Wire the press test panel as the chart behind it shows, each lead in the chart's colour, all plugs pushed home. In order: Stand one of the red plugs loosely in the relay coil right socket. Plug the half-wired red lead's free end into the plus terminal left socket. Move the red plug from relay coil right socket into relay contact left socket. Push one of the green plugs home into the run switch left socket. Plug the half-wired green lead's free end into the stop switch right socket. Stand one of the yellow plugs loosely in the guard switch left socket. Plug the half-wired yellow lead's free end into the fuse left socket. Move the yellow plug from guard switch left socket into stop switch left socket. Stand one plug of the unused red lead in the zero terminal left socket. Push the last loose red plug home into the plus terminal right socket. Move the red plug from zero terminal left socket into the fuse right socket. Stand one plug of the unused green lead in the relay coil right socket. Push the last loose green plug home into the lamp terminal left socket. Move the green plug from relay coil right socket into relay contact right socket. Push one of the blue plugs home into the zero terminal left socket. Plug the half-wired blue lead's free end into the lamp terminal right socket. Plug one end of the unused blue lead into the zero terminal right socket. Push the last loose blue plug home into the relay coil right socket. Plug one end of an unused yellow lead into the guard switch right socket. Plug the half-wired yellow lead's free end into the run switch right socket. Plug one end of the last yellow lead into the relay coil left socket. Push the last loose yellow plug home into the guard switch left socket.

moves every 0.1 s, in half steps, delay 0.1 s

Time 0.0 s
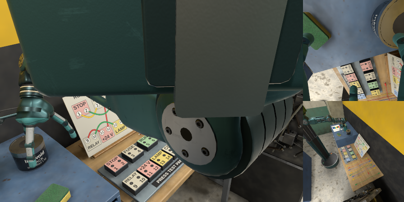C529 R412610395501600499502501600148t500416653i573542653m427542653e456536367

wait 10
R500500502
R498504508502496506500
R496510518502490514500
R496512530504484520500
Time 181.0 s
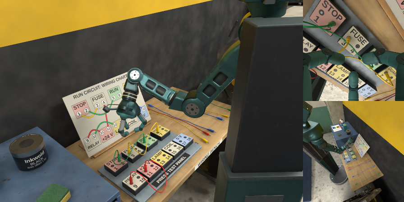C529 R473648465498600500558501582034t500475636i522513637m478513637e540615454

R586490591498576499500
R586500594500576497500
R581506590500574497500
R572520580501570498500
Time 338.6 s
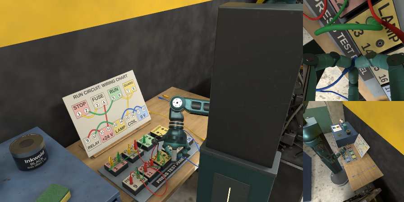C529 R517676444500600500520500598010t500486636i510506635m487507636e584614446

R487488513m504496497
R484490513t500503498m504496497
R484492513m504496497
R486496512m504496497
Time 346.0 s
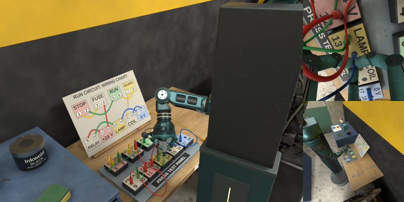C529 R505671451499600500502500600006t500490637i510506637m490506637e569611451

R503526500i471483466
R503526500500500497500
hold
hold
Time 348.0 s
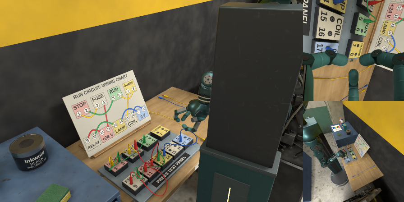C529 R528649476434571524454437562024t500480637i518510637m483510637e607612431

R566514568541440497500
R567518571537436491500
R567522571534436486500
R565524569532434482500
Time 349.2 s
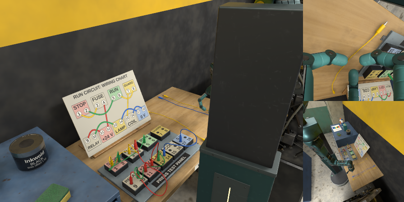C529 R568664518476593474439464429024t500480637i518510637m482510637e588613457

R550526560495440455500
R549526557490442454500
R545524553486448456500
R540522547487454459500
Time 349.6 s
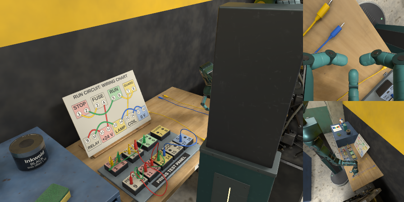C529 R580670530521591466464475410024t500480637i518510637m482510637e582609472

R525514530491470473500
hold
hold
hold
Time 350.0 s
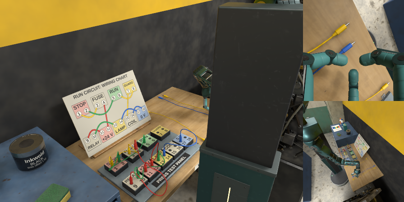C529 R584671534537586466474474407024t500480637i518510637m482510637e580607476

R501500498
hold
R503508500500496500500
R512524494500486500500
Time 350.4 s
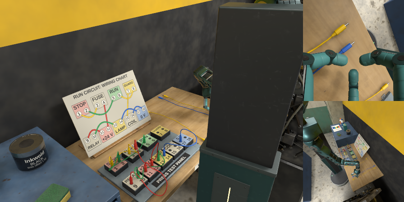C529 R584672534537587467475475407024t500480637i518510637m482510637e580607475

R522540489500478500500
R523550487502474501500
R520550491502476501500
R512542494
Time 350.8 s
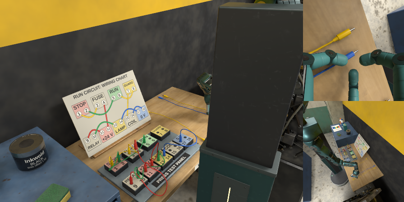C529 R589682532542587474492475404024t500480637i518510637m482510637e583610470

R501532498500496500500
R499520502
R499510502
hold
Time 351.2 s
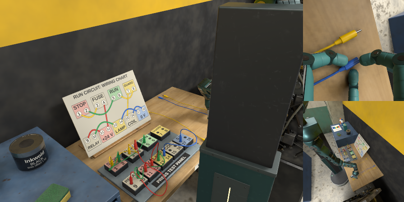C529 R589686532543587474493475403023t500480636i518510637m483510636e583609471

hold
hold
Rt500504500i496497499m503498500
Rt500505500m504498500
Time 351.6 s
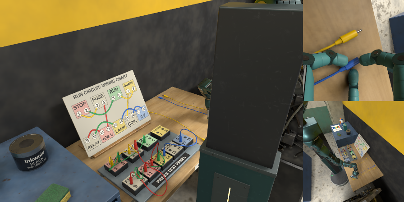C529 R589686532543587475494475403022t500481636i517510637m484509636e583609471

Ri495497499
Rt500499500i499500500m501500500
Rt500501499i497498498m503498498
Rt500504498i495497497m506497497
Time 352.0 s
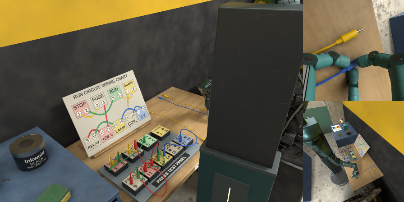C529 R589686532542587475494475403015t500484636i513508636m486508636e583609471

R501500498t500505497i494496496m506496496
R501494498t500504498
R501484498i499499500
R500474500t500503499i502501503m505497497
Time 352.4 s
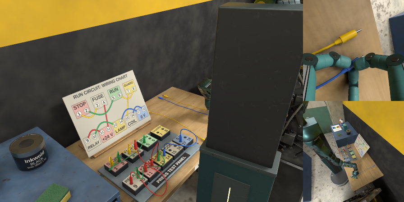C529 R589685532543587475493475403009t500486635i508505632m487507636e583610470

R500468500
R500464500
R500468500
R500484500
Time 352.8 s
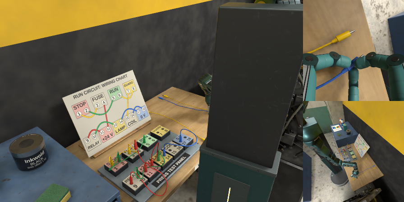C529 R589679532543587475493475403010t500486636i510506635m487507636e584610468

R500496500
hold
hold
hold
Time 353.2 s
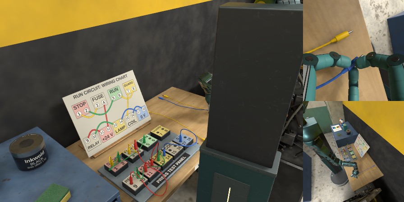C529 R589677532543587474493475403010t500486636i510506635m487507636e584610468

hold
Ri499500500m505496496
R497494490t500503498i499500499m506495495
R488482470502500501500i498500499m506495495
R478470447503502502500i499500500m506495495
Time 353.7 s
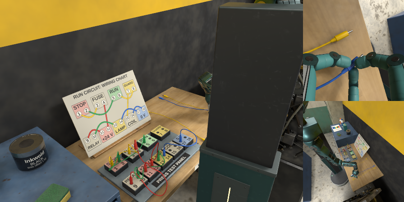C529 R588676530543587475493475403010t500486636i510506634m488507636e584611465

R472458429505504507500t500504497i498500500m506495494
R469452417505504509500t500505497i498500500m507494494
R466448411505504509500t500505496i497499499m508494493
R464448410504504508500i498500499m508493492
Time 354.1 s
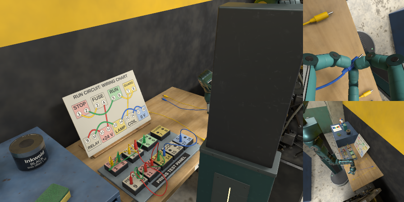C529 R582667514537590478493479402009t500486636i509505634m488507636e589614449

R463448412504504508500i499500500m508494493
R463448412505506509500i499501501m508494493
R464448413505506509500i500501501m508493493
R468454418504504508500i500501501m508493492
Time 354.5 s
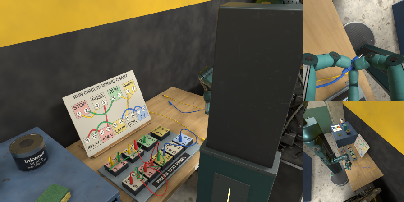C529 R574655495530594482491484402008t500486636i508505633m488507636e597614438

R472460429502504507500m508493493
R468472454502504507500i500501502m508493493
R450488489502504507500i500501502m508493493
R430500514504504508500t500504497i502502502m506494493
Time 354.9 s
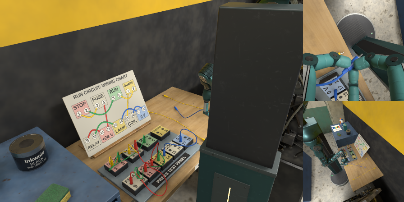C529 R568648482525595485490487401008t500486636i508505634m488507636e601613437

R413502526507506511500t500503498i502502502m505495495
R404502528508506512500i502502502m505495495
R399502527509506515500t500504498i500501501m506494494
R400506526509506515500i499500500m507494494
